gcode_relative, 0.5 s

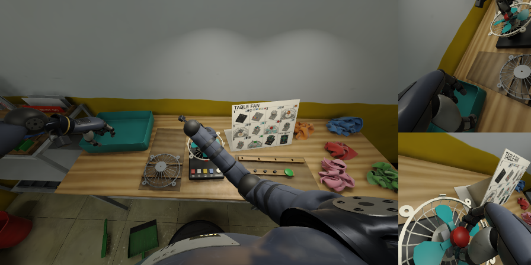R 541 -144 147, -3 1 -100, 50 -86 -2, 34, tips 15 20 125, 24 70 125, 6 69 125, -10 43 56, -22 42 51. L 531 298 304, 6 6 -100, -68 74 0, 26, tips 15 -19 124, 15 -76 125, 6 -44 74, -10 -40 66, -21 -39 60. Camera 125 -16 751, 62 -13 -77, -21 -98 0

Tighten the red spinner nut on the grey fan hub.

T1 G91 G1 X-0.1 Y0.0 Z0.0 A0.0 B0.0 C0.0 S52.9
T1 M100 (thumb) -0.1 -7.6 0.1
T1 M100 (index) 0.1 9.2 1.0
T1 M100 (middle) 0.0 11.0 1.1
T1 M100 (ring) 0.1 -2.0 7.5
T1 M100 (little) -0.4 -0.6 4.1
T2 G91 G1 X0.0 Y0.0 Z0.0 A0.0 B0.0 C0.0 S26.2
